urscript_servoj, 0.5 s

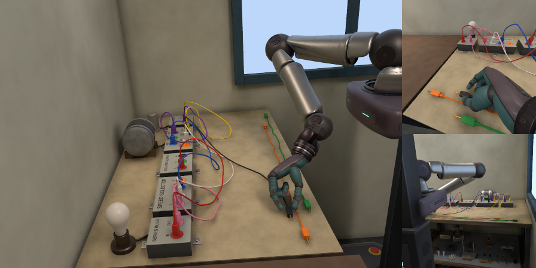R joints 45 93 48 132 -6 -49 -29, 394 205 23, 3 65 -76, 100 -4 0, 10, tips 15 29 124, 15 65 125, 6 43 74, -10 40 66, -21 39 60. Torso joints 715. Base. Camera 600 985 580, 0 -92 -40, -100 3 -8
servoj([0.7774, 1.6224, 0.8461, 2.2994, -0.0961, -0.8595, -0.5091])
rq_move(228)
set_thumb([0.015, 0.029, 0.124])
set_index([0.015, 0.065, 0.125])
set_middle([0.006, 0.043, 0.074])
set_ring([-0.010, 0.040, 0.066])
set_little([-0.021, 0.039, 0.060])
set_torso([0.715])
set_base([0.000, 0.000, 0.0000])

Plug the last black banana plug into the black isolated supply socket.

servoj([0.8288, 1.6968, 0.8154, 2.2662, -0.2053, -0.8159, -0.4759])
set_index([0.015, 0.064, 0.125])
set_base([0.000, 0.000, -0.0001])
